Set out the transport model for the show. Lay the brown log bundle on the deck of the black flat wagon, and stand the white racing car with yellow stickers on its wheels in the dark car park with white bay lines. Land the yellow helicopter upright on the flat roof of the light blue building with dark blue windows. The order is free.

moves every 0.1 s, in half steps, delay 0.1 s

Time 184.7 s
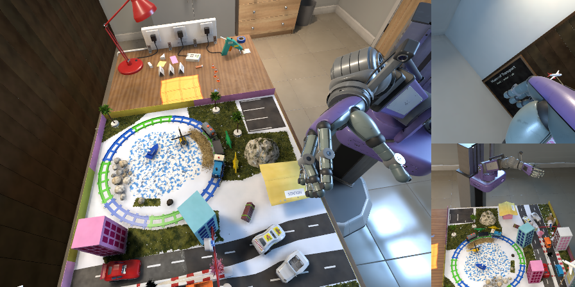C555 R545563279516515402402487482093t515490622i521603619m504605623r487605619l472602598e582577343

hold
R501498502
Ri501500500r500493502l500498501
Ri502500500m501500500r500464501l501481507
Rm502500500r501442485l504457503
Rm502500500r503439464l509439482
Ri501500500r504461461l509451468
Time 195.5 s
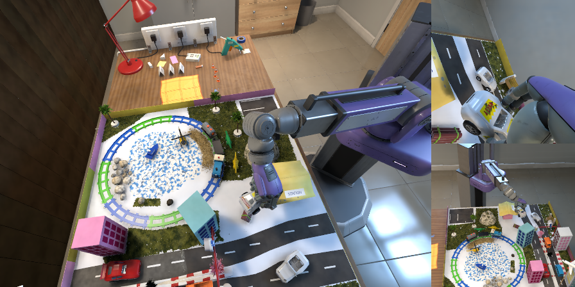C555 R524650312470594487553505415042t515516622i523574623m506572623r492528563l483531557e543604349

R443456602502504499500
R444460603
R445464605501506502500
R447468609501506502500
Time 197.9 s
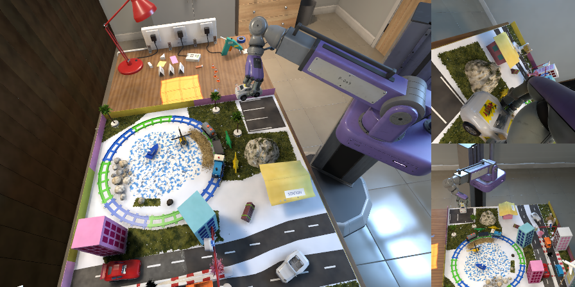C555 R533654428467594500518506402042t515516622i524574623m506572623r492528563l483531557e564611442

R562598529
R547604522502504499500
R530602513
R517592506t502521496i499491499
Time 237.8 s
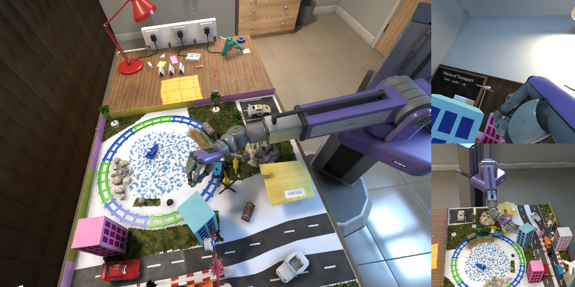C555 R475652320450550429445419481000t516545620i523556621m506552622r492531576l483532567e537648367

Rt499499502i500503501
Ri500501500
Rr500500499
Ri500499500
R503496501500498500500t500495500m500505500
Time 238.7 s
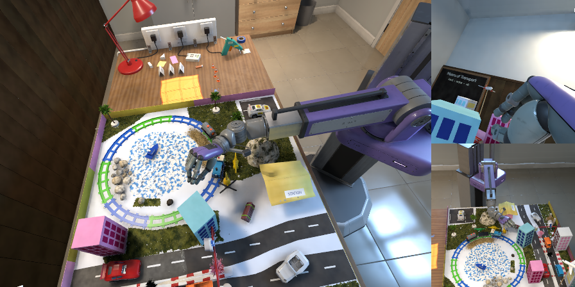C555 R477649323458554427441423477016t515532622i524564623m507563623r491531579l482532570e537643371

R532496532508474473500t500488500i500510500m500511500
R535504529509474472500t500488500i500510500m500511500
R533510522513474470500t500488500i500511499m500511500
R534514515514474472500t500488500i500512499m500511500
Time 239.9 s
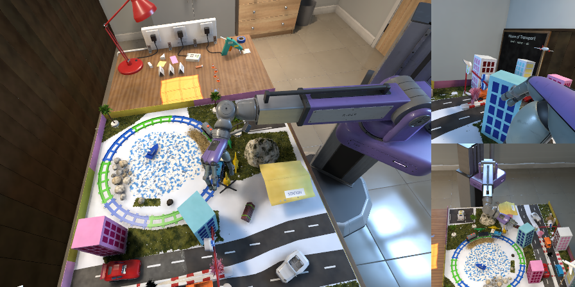C555 R500662325524583449438473426083t515498622i524596621m506597623r491531579l482532570e527630374

R546550455532476496500
R548554452532476500500
R548556454530478504500
R548556459525480507500
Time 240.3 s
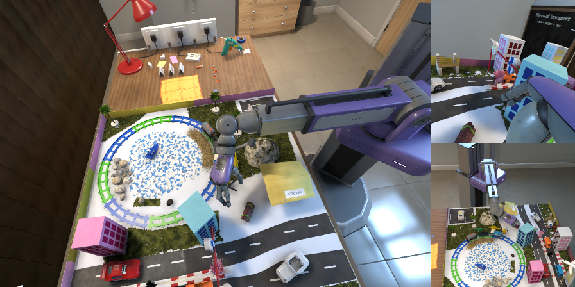C555 R509672317531591472450490414083t515498622i524596621m506597623r491531579l482532570e529632361

R541554470518486508500
R532546479512490505500
R517528490506496503500
hold
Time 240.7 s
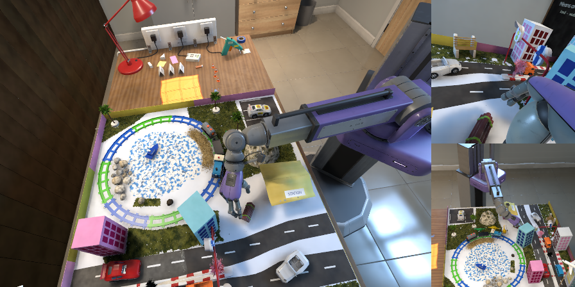C555 R515682312529594483457497410083t515498622i524596621m506597623r491531579l482532570e534636353

hold
hold
R508518498
R513536495
R517550493
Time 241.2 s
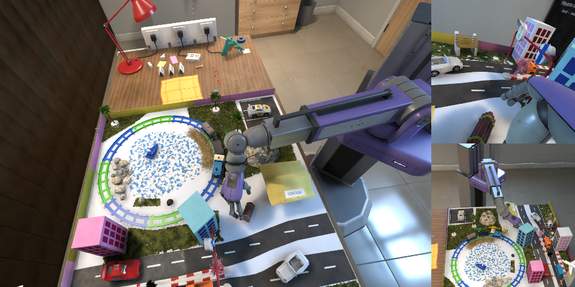C555 R516684312529594483457497410083t515498622i524596621m506597623r491531579l482532570e535639353

R517548493
R515540494
R510526497
R506514499
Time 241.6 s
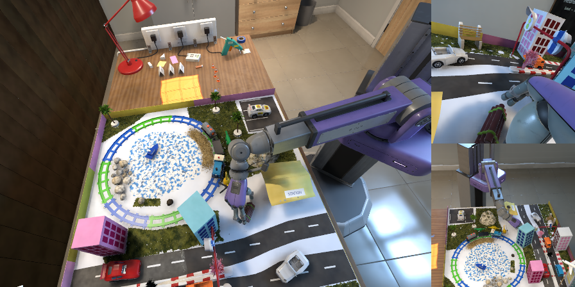C555 R519693311529594483457497410083t515498622i524596621m506597623r491531579l482532570e537646352

hold
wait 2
Rt500502500i500498501m500499500
Rt500505500i500495501m500496500
hold
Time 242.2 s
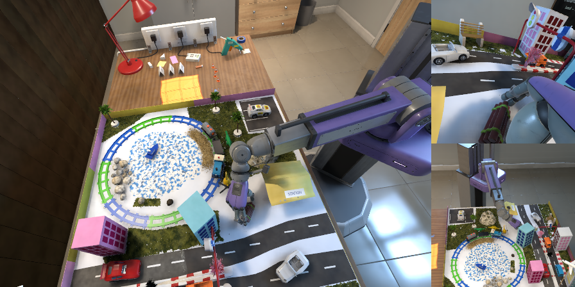C555 R519694311529594483457497410082t515499622i524595622m506596623r491531579l482532570e538646352

Rt500505500i500496501m500496500
Rt500504500i500496501m500496500
Ri500493501m500496500
Rt500503500m500496500
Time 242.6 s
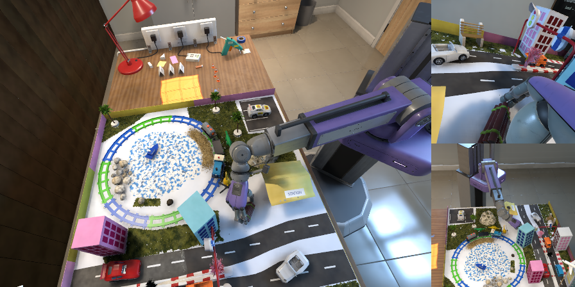C555 R519694311529594483457497410071t515505622i524590623m506591623r491531579l482532570e538646352

Rt500498500i500501500m500495500
Rm500495500
Rm500495500
Rm500495500
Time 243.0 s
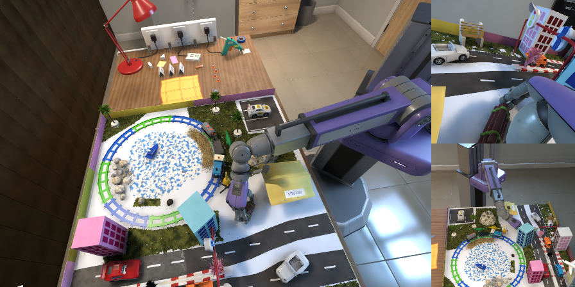C555 R519694311529594483457497410069t515503622i524590623m506586623r491531579l482532570e538646352

Ri500501500m500498500
Rt500506500i500498500m500498499l501500500
Rt500511500i500496501m500497499r500499496l501499497
Rt500514500i499494501m500494499l501499496
Rt500511500m500492499r500499496l502499496
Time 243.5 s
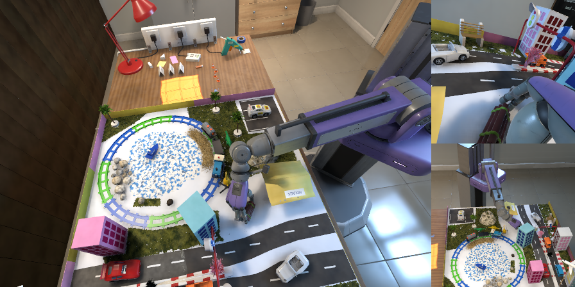C555 R519694311529594483457497410066t516506622i524588623m506585623r492531577l482532569e538646352

Rt500512500i500494501m500490499r500499496l502499496
Rt500512499r500499496l501499496
Rt500513499i500496500r500499496l501499496
Rr500499496l501499496
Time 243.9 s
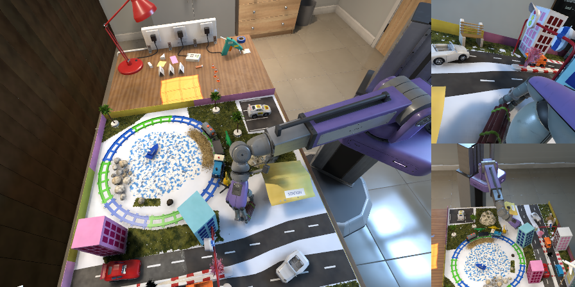C555 R519694311529594483457497410064t516506622i524586623m506584623r492529573l484530563e538646352

R501484502r500499496
R500460504500502500500r500499496l500500498
R501432511500508500500r500499496
R506410522500518500500
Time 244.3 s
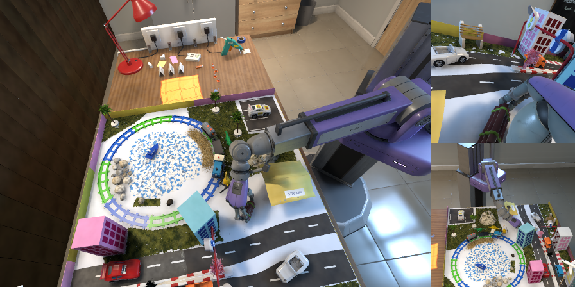C555 R519689311529594483456497410064t516506622i524586623m506584623r492528569l484530559e538641353

R508406534500528500500r500500496l500501499
R509416543500534500500
R506434547500540500500
R503448546500540500500
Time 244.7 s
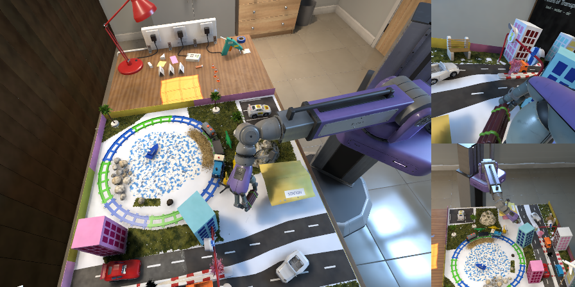C555 R520673318525594478440497420064t516506622i524586623m506584623r492528566l483531557e547628359

R500460548500542500500
R496466546500542500500t499513499r500501497l501500500
R491474544500542500500
R484478544500540500500
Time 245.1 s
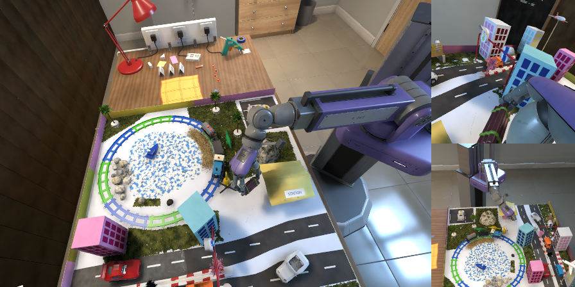C555 R519665326518594472420497440064t515506622i524586623m506584623r492528565l483531557e556622365

R477482541500540500500
R470484540500542500500
R465484540501542502500
R463486540501542502500
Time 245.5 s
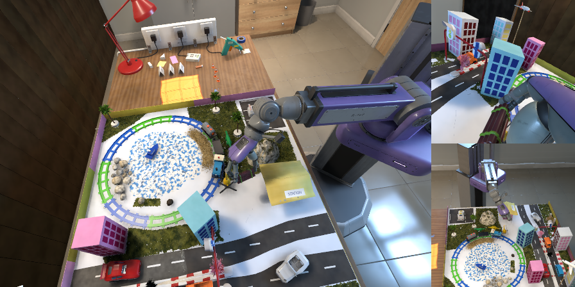C555 R514662334510594467407497464064t515506622i524586623m506584623r492529564l483531557e559620368

R464490539501542502500
R466494538500542500500
R471498537500540500500
R472500536501542502500
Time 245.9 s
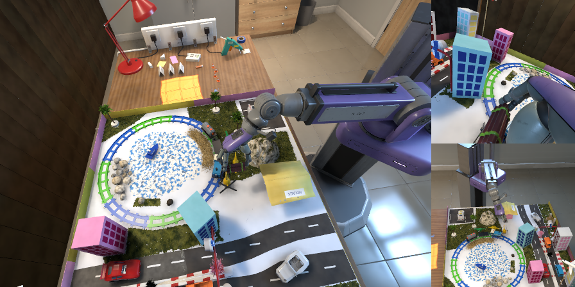C555 R507660342500594466400497491064t515506622i524586623m506584623r492529564l483531557e559619368

R475502537503542501500
R480504537503542501500
R482506538500542500500
R485508538500542500500
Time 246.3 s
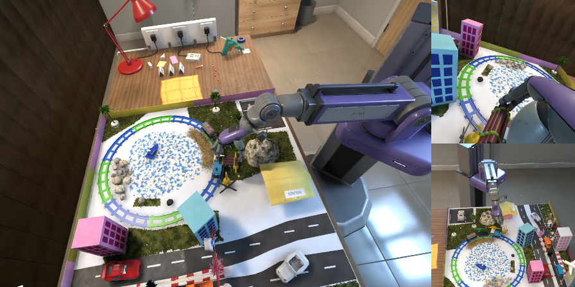C555 R502660349491594467402497518064t515506622i524586623m506584623r492529564l483531557e559619367

R487510537500542500500
R489514538503542501500
R492516539503542501500
R496518541502542499500
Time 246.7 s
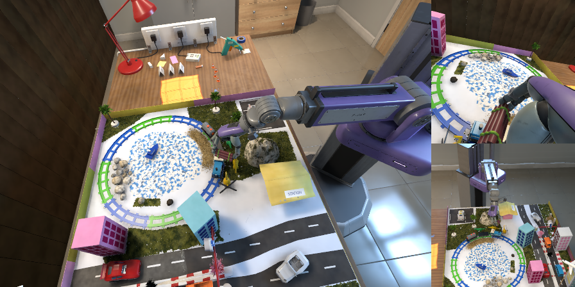C555 R499662357482594471411497545064t515506622i524586623m506584623r492529564l483531557e559621366

R500518541502542499500
R502520540502542499500
R500522541502542499500
R498524540502542499500t501513499
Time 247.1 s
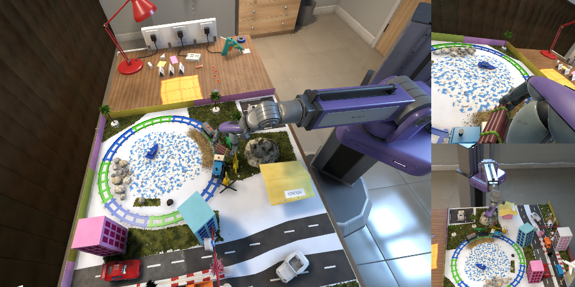C555 R499666365475594477426497568064t515506622i524586623m506584623r492529564l483531557e558624365

R493526541502542499500
R489528541502542499500
R486530540502542499500
R485532538502542499500
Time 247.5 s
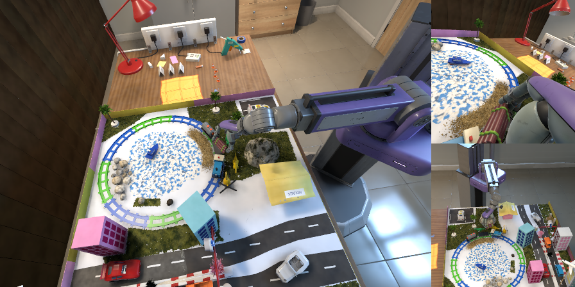C555 R497671373469594484448497585064t516506623i524586623m506584623r492529564l483531557e553628363

R487536537502540499500
R488538535500536500500
R490544531500530500500
R492546523500522500500
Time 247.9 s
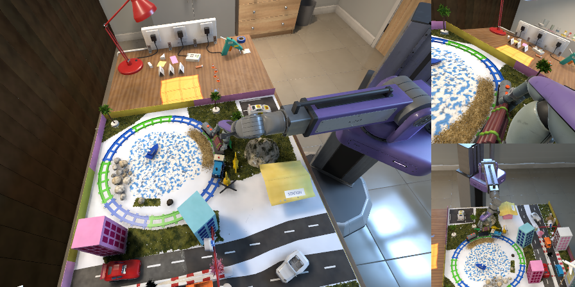C555 R494678380467594493471497596064t516506623i524586623m506584623r492529564l483531557e546634363

R496538514502514499500
R498520505
R501506502
hold
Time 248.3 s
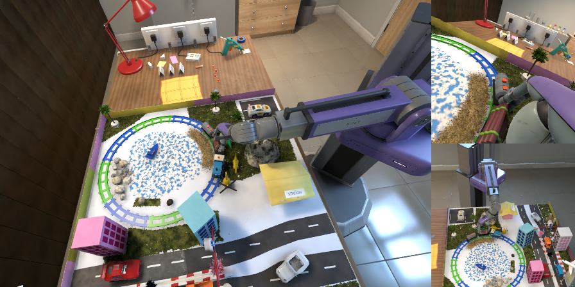C555 R493684383466594496479497598064t516506623i524586623m506584623r492529564l483531557e544638363

hold
R502500499
R501504497
R502508496
R501510497
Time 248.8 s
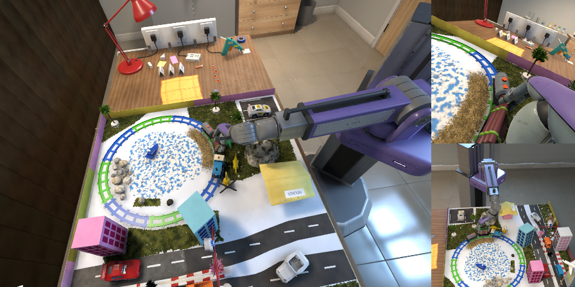C555 R493685383466594496479497598064t516506623i524586623m506584623r492529564l483531557e544639363

R502510499
R500510500t499513499
R502512499
R500512500
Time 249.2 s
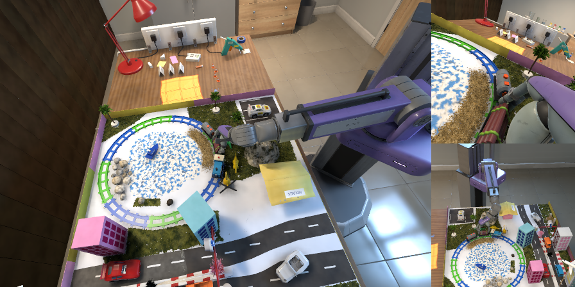C555 R493688382466594496479497598064t515506622i524586623m506584623r492529564l483531557e544641362

R502510499
R500498500
hold
hold
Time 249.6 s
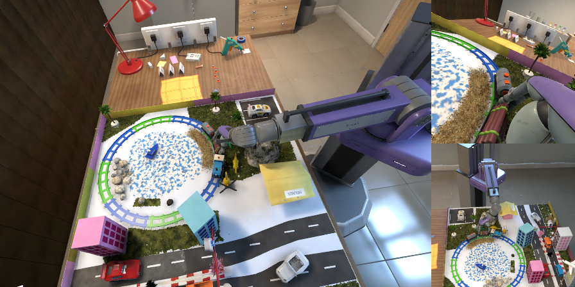C555 R493688382466594496479497598064t515506622i524586623m506584623r492529564l483531557e544641362

hold
hold
hold
Rt499508499i500498500m500494499r500500499
Rt500502500i500499500m500499500
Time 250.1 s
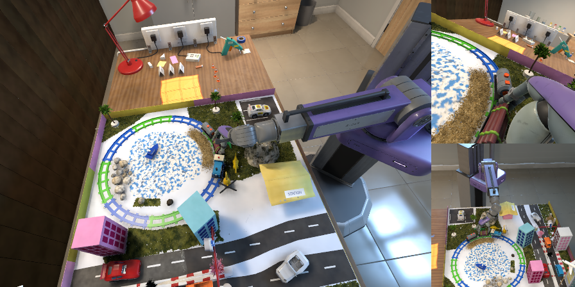C555 R493688382466594496479497598064t515506622i524587623m506584623r492529564l483531557e544641362

Rt500499500i500501500m500501500r499500500l499500500
Rr499500500l499500500
Rt500499500i500501500m500501500r500500499l501500500
Rt500499500i500501500m500501500r501500500l501500500
